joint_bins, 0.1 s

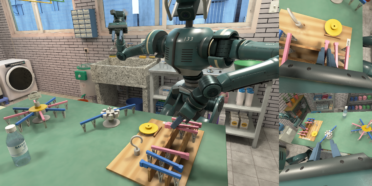R joints 22 70 39 131 -64 96 7, 310 -289 391, 56 56 -61, 71 -71 0, 30. L joints 103 70 -121 119 -78 43 -32, 410 209 88, 18 -50 -84, -94 -33 0, 9. Torso joints 316. Base. Camera 896 559 462, -61 -70 -37, -74 67 -4

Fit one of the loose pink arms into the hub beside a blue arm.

128 128 128 128 128 128 128 70 133 127 133 129 131 134 132 0 128 128 128 128
